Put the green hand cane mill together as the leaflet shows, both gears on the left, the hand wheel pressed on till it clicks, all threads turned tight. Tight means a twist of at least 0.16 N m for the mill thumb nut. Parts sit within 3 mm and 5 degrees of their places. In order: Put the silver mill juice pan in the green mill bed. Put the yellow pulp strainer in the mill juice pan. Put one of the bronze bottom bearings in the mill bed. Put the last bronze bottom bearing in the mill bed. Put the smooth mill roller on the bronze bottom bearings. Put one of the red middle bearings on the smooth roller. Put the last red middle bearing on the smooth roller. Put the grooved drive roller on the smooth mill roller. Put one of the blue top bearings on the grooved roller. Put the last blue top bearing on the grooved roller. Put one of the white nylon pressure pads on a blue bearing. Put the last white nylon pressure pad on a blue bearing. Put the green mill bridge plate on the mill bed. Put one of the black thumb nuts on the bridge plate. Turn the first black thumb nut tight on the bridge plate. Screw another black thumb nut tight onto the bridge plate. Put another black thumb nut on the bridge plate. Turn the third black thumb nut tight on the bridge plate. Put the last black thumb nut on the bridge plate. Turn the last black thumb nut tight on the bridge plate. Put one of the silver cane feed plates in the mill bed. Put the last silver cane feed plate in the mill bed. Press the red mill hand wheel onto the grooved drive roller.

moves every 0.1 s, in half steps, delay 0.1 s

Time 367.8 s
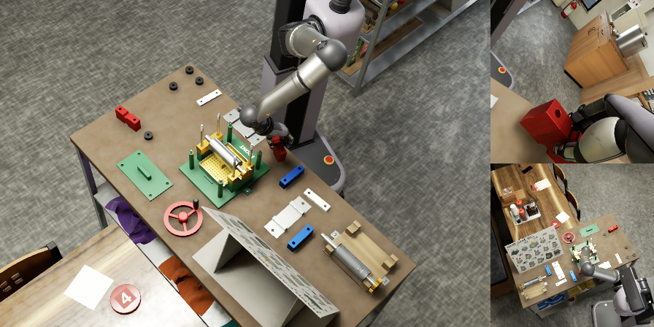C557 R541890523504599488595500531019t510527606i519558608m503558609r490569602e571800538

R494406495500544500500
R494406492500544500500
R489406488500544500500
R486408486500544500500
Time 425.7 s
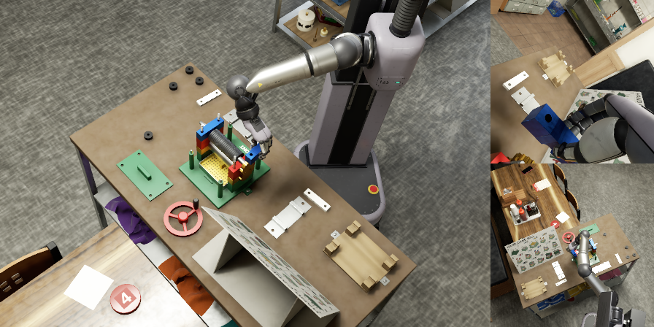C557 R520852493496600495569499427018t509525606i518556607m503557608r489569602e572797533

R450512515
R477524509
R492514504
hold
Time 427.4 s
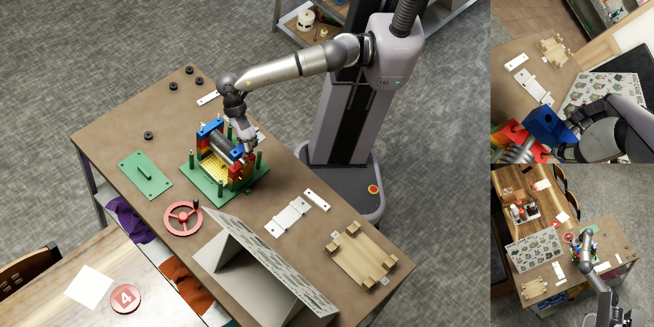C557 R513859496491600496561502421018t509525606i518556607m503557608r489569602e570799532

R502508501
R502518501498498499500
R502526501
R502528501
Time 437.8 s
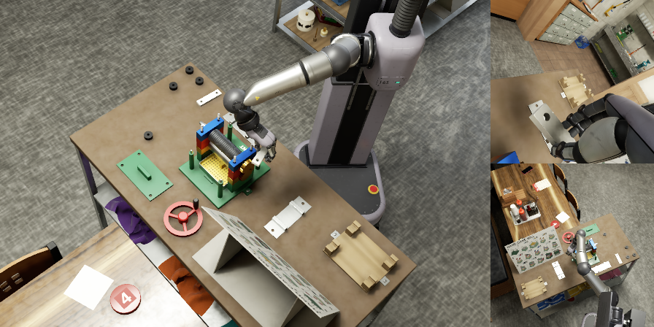C557 R524858493498600497585500447018t512524606i518555607m503555608r489564602e571800531

R435472515500544500500
R446500511500538500500
R464524509500530500500
R483526504
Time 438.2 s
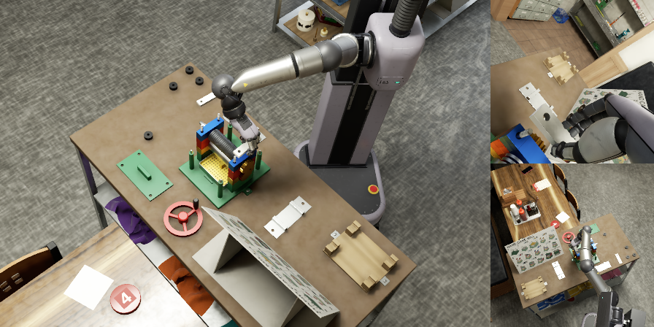C557 R514858495498600498568499427018t512524606i518555607m503555608r489564602e566801533

R496514502
R502504501499502502500
hold
hold
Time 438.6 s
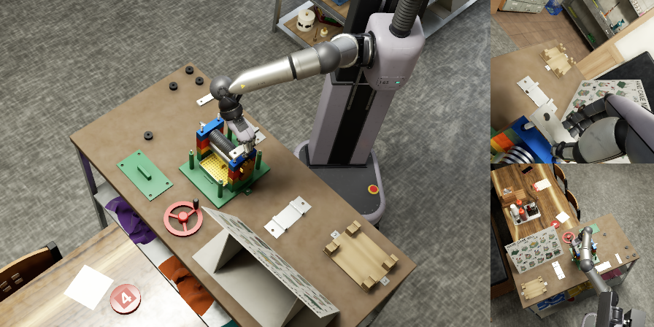C557 R513859495498600497567499426018t512524606i518555607m503555608r489564602e566801532

R502500501494496500500
R502504501491492498500
R502506501491492498500
R502510501
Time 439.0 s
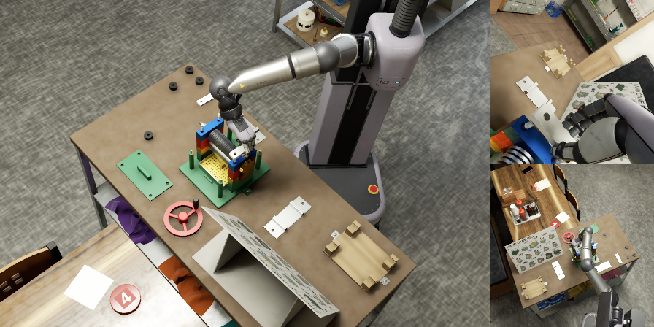C557 R513860495499600493569496428018t512524606i518555607m503555608r489564602e564802533

R503514503
R503516503
R503512503
hold
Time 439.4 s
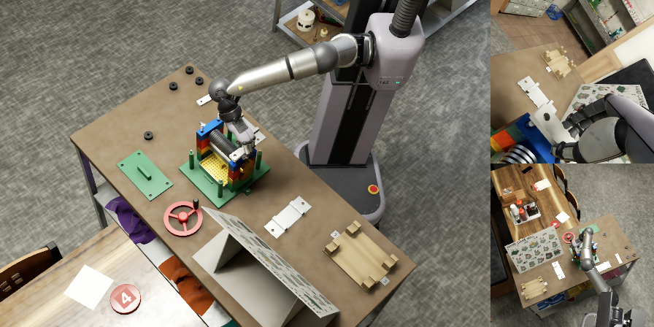C557 R513863495499600492570495429018t512524606i518555607m503555608r489564602e564802533

R502500501
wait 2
R503510500502500501500
R503524500503500503500
R503532500505500504500
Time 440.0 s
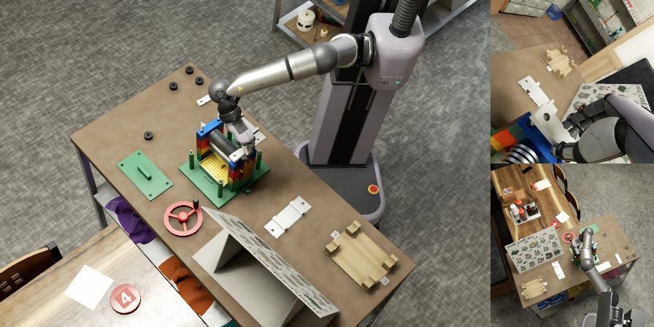C557 R513864495499600493570496429018t512524606i518555607m503555608r489564602e564803532

R503532500
R503522500503500503500
hold
hold
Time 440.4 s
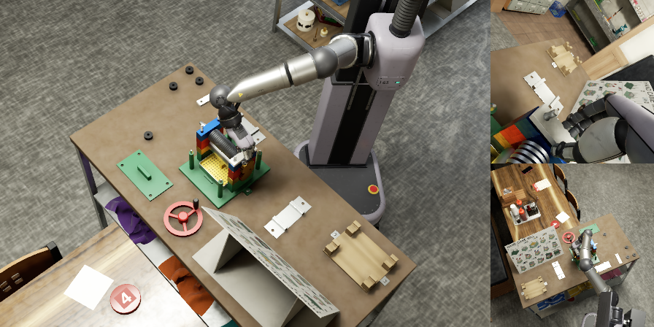C557 R513869495497600495570499428018t512524606i518555607m503555608r489564602e564805530

hold
Rt500493500i500505500m500504500
Rt502479498i500511500m500510500
Rt505477498m500508499
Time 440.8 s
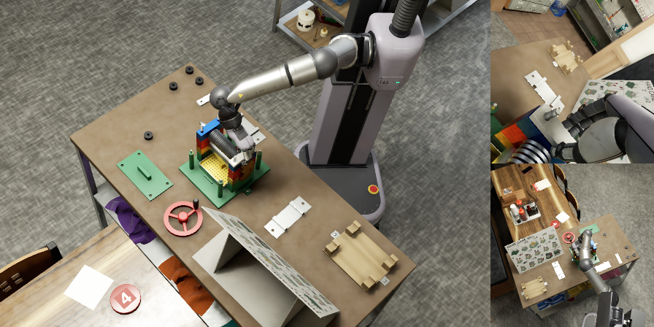C557 R513869495497600495570499428028t512518606i518559607m503558608r489564602e564805530

Rt503482498i500510500m500509499
Rt499493499i500504499m500506499
Rt497503500i500502499m500504499
Rt497506500m500501498
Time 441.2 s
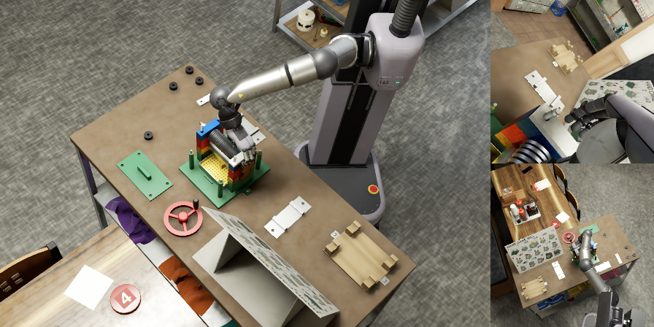C557 R513870495497600495570499428052t514503604i518568607m503568607r489564602e564805530

Rt499506500i499500499
hold
hold
hold
R508464506t500503500r500504500e505480512
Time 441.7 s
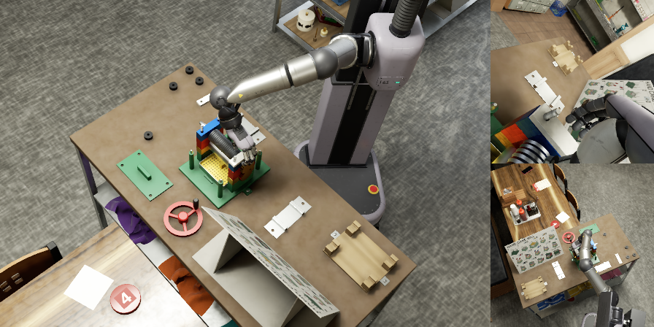C557 R513870495497600495570499428046t513508604i517567606m503567605r489564602e564805530

R517434514
R543438542500502500500
R569468570500504500500
R584502590500504500500
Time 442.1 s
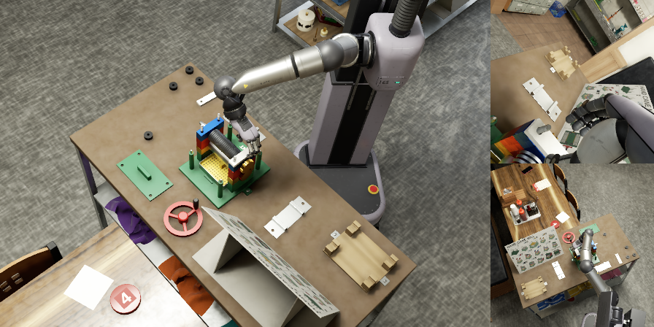C557 R519861501497600495569499428044t513511604i517567606m503567605r489568602e571797533

R579524599501504498500
R557548603501504498500
R530566604501504498500
R501580601503504500500
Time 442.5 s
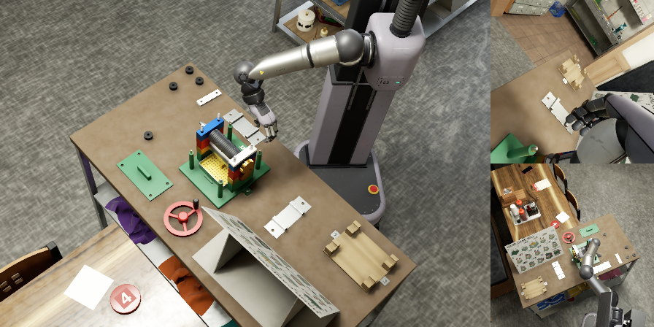C557 R530868518497600495567499426044t513511604i517568606m503567605r489568602e579792536

R482584598503504500500
R481586599503504500500
R488582603503504500500
R499578607503506500500e425524523
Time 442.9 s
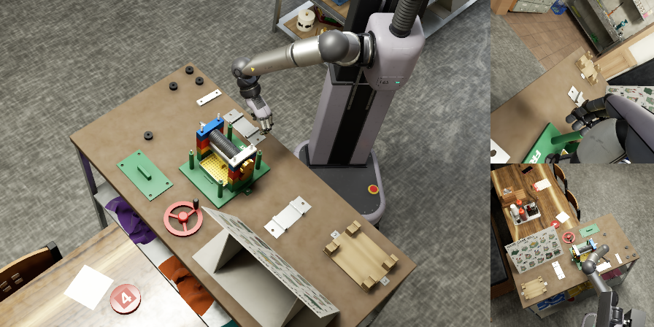C557 R527883536497600496565499424044t513511604i517568606m503567605r489568602e567796537

R507572609
R517564606501504498500
R521556596503504500500
R517536564
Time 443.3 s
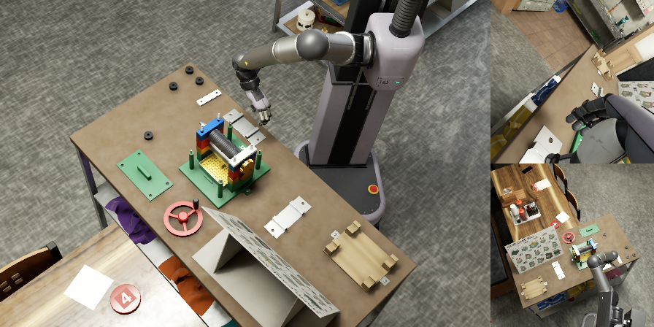C557 R529897556497600497562500422044t513511604i517568606m503567605r489568602e555800542

hold
R504504508500500500500
hold
hold
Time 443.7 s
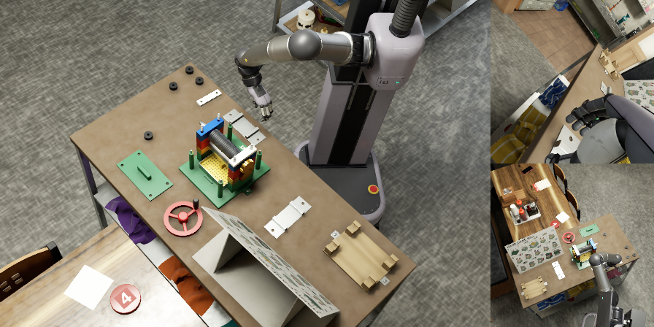C557 R529898559497600498562500422044t513511604i517568606m503567605r489568602e552801543

hold
R503498500 B496494500
B489483500
B482470501
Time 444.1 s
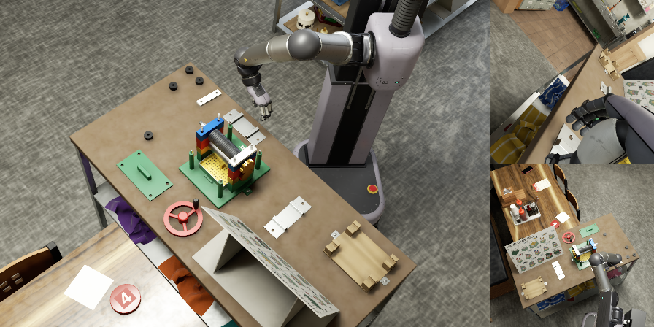C557 R527898560497600498562500422044t513511604i517568606m503567605r489568602e549801545

B476461501
B471454501
B469450501
B469449501
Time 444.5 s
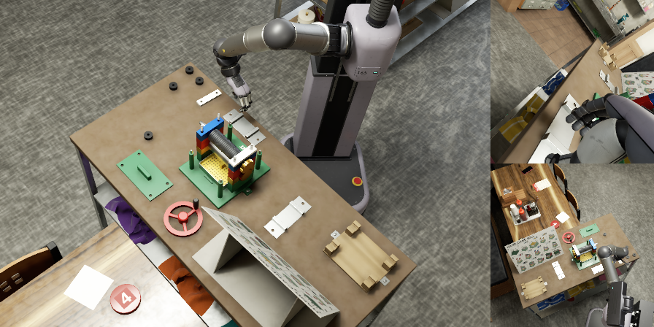C557 R506898571498600498563500422044t513511604i517568606m503567605r489568602e529801555

B470452501
B474458501
B479466501
B485477500
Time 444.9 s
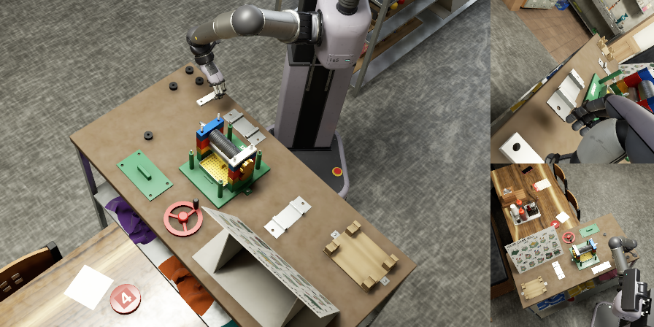C557 R485898582498600497563499422044t513511604i517568606m503567605r489568602e510801566

B493489500
hold
hold
hold
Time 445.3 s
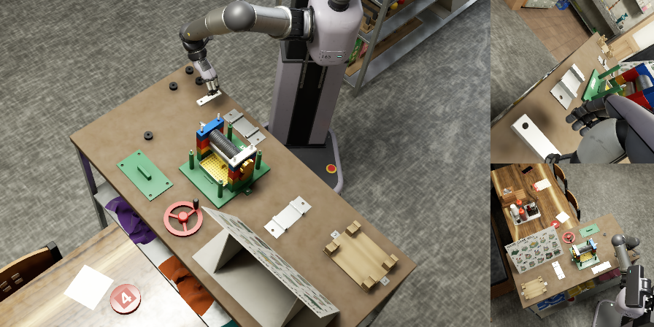C557 R484898583497600498563500422044t513511604i517568606m503567605r489568602e507801567

hold
hold
hold
hold
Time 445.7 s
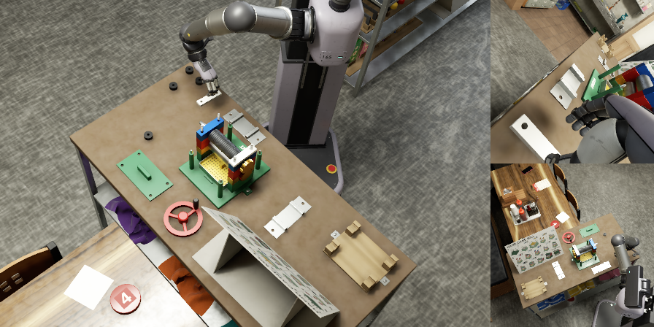C557 R484898583498600498563500422044t513511604i517568606m503567605r489568602e507801567

R503522500
R504544501
R504542501
hold
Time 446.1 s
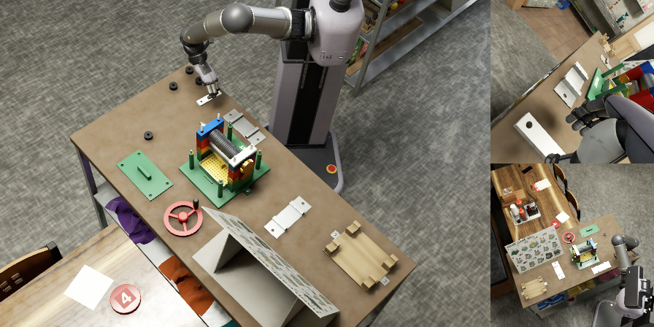C557 R484904583498600498563500422044t513511604i517568606m503567605r489568602e504804568

hold
hold
hold
R500514500
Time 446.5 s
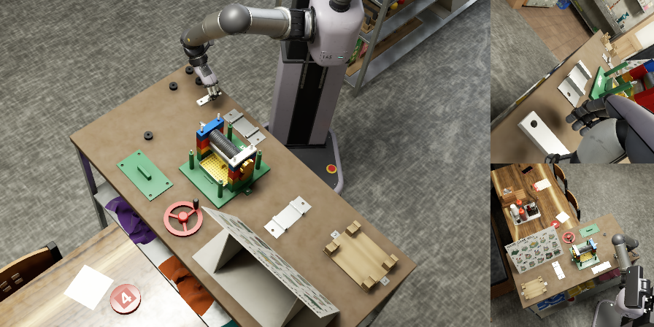C557 R484904583498600498563500422044t513511604i517568606m503567605r489568602e503804568

R498528499502498501500
R498536499
R500536500
hold
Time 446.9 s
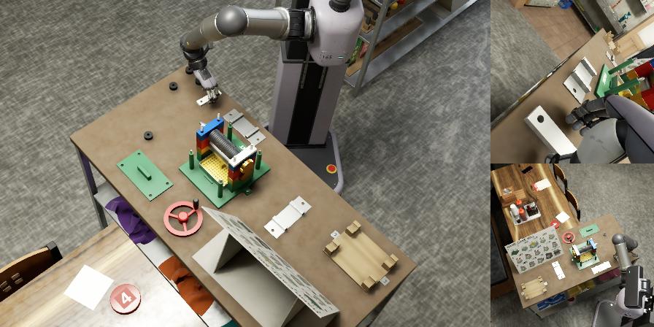C557 R484911583497600498563500423044t513511604i517568606m503567605r489568602e500808569

R503510500
R503502500
hold
hold
Rt500507500i500495500m500494500
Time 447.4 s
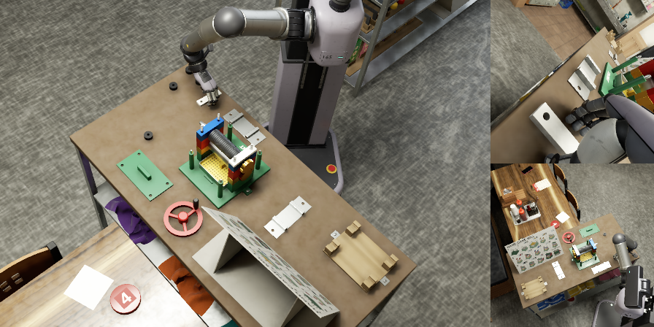C557 R484912583497600498563501423044t513511604i517568606m503567605r489568602e499809569

Rt500519500i501492501m500492502
Ri501492501m500492502
Ri501491500m500491500
Ri500489499m500489498
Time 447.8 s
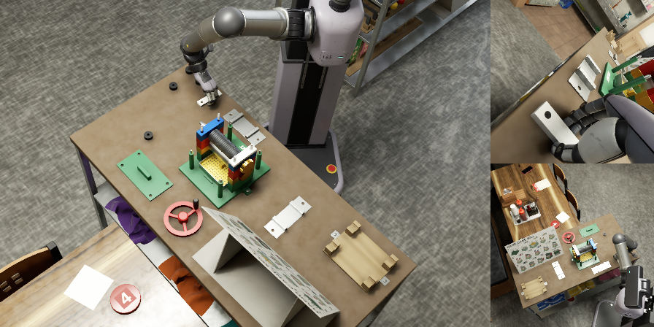C557 R484912583497600498563501423021t513526605i518560607m503559607r489568602e499809569

Rt499507499i500489499m501488498
Rt499513497i499489498m501488497
Rt500519494i499488497m501487495
Rt500522494m501485494
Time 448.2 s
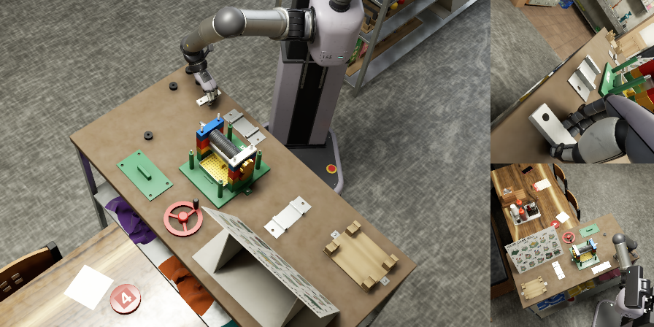C557 R484911583497600498563501423019t512523606i518555607m504554607r489568602e499808569

Rt500524493
Rt500527492
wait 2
R501472498
R502442494
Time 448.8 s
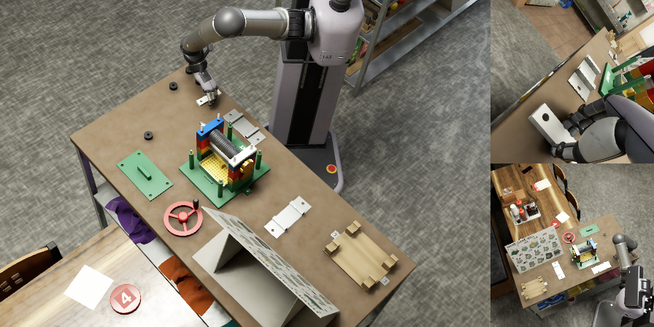C557 R484910583497600498563501423018t512524606i518555607m504555608r489568602e500808569

R502414476e558450484
R506402456499498502500
R508400436
R507402424
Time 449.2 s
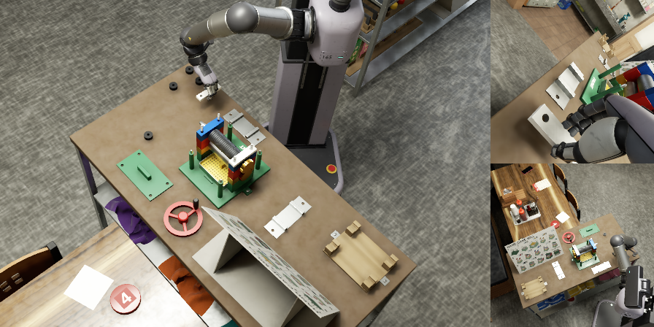C557 R484894576496600498564501423018t511524606i518555607m504555608r489568602e512799565

R506408416498498499500
R507412411
R508416410
R508416407500498500500
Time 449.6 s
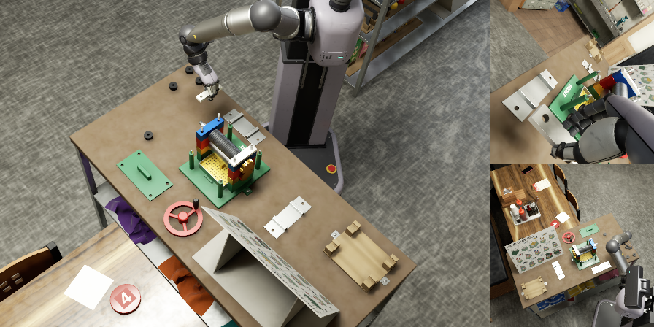C557 R485879561497600498565500424018t511524606i518555607m504555608r489568602e527793562

R508418404
R509420403498498499500
R509424400
R509428400
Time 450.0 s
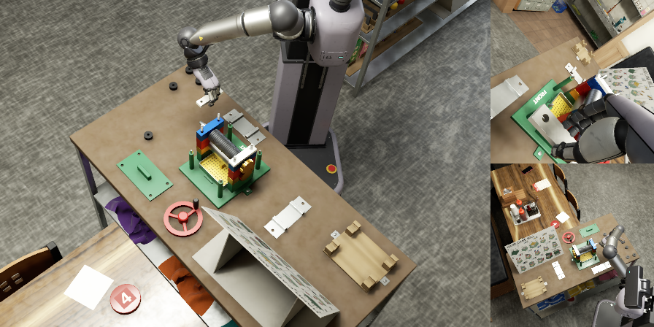C557 R486864544497600498565500424018t511524606i518555607m504555608r489568602e537792560

R510436396499498502500
R509448397499498502500
R509484416
R504518443
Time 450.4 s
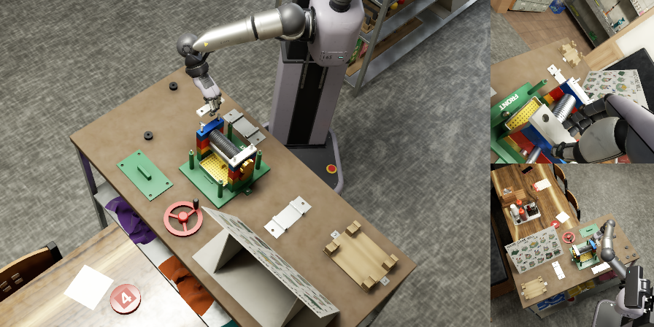C557 R488855526497600498566500425018t511524606i518555607m504555608r489568602e541793557

R503528471498500499500
hold
hold
hold
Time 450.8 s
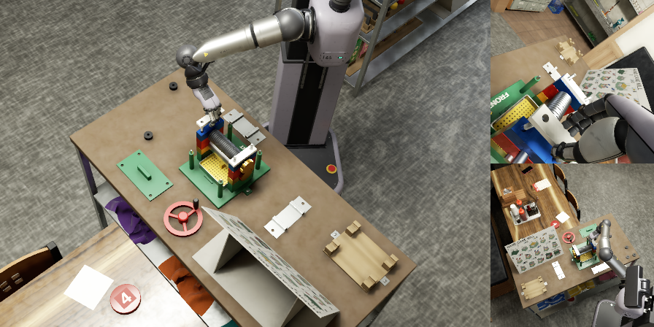C557 R488859522497600497566500425018t511524606i518555607m504555608r489568602e540795556

R502498501
hold
R502500501500500503500
R502502501499500507500
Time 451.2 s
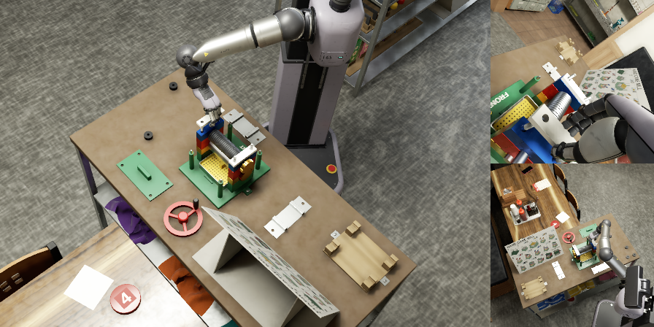C557 R488859522497600497566500425018t511524606i518555607m504555608r489568602e540795556

R502506501501502508500
R502508501
R502512501
R502516501
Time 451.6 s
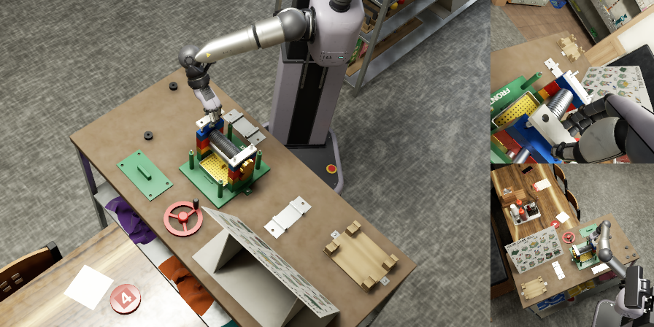C557 R488861522493600497566502425018t511524606i518555607m504555608r489568602e541796555

R502514501
hold
hold
hold
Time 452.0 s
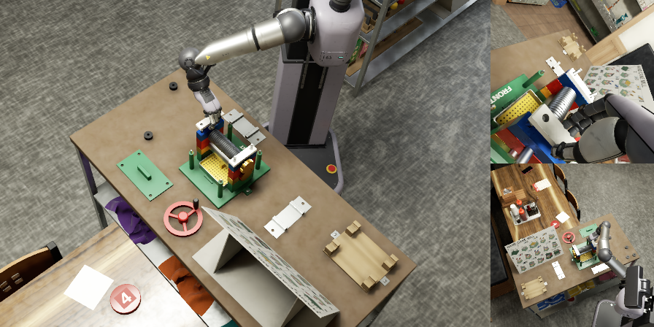C557 R488863522493600498566502425018t511524606i518555607m504555608r489568602e541796554

R503512500497500500500
R504526501
R503534503
R502534501499500502500
R502522501
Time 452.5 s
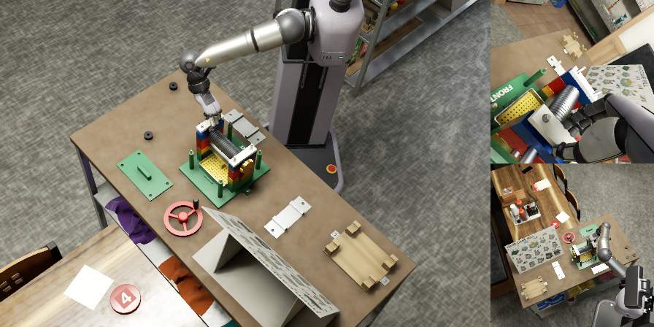C557 R488868522493600496566501425018t511524606i518554607m504555608r489568602e540798553

hold
hold
hold
hold
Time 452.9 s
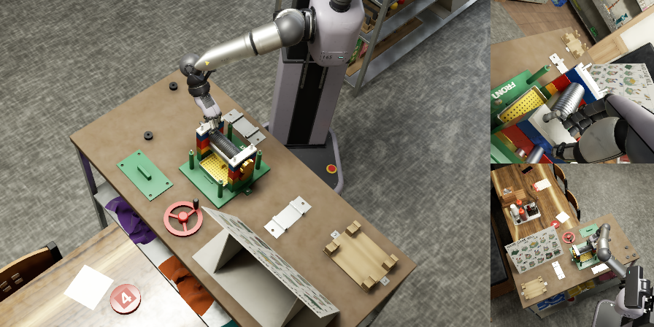C557 R488870522493600496566502424018t511524606i518554607m504555608r489568602e540798553

Rt502493500i500506501m500501500
Rt504478498i500511500m501510500
Rt508476498i499509500
Rt505481497i500509499m500510499
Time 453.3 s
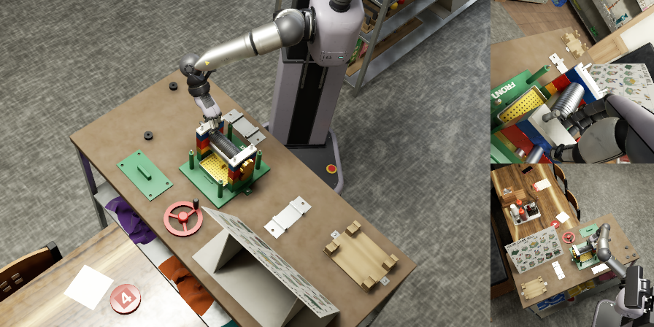C557 R488870522493600496566502424035t514512606i518561607m505560608r489568602e540798553

Rt499494498m499507499
Rt496503500i500503499m499503499
Rt496507501m499501499
hold
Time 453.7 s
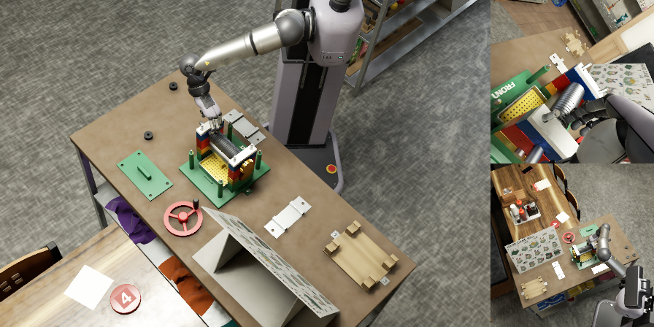C557 R488870522493600496566502424051t514504605i518567606m504567606r489568602e540798553

Rt499505500m499500499
hold
hold
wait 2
R502464501500502500500t500502500
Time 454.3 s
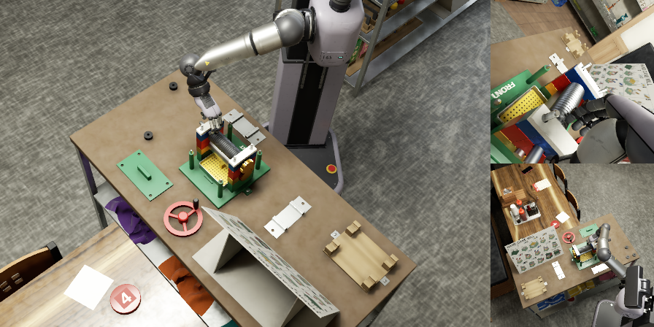C557 R488870522493600496566502425046t513509605i518567606m503567606r489568602e540798553

R500432500500508500500
R487418494502520501500
R471432488503534500500
R450462479503542500500
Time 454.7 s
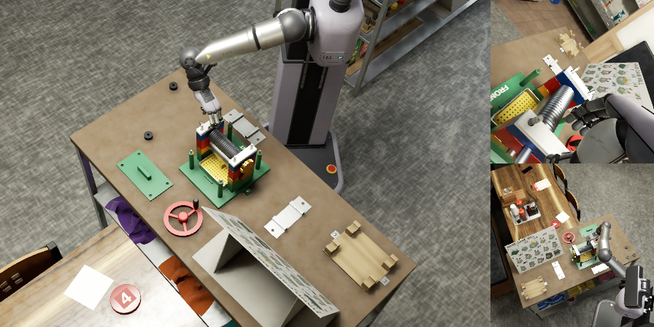C557 R486859522492600497560502420044t513510605i518567606m503567606r489568602e542795555

R435492471503546500500
R432516469503546500500
R432528469503548500500
R434536470503548500500
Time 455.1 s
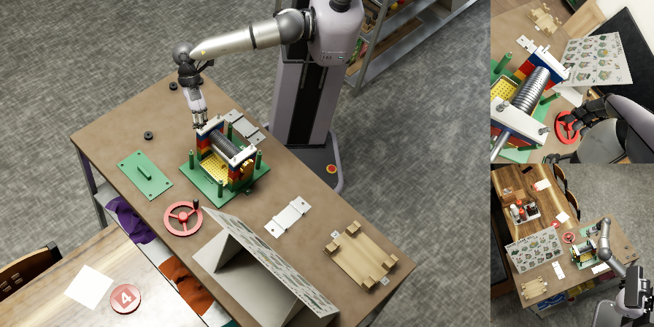C557 R474859516493600502532504405044t513511605i518567606m503567606r489568602e537799552

R435540471504546501500
R437544472503546500500
R438546474503546500500
R438548474503546500500
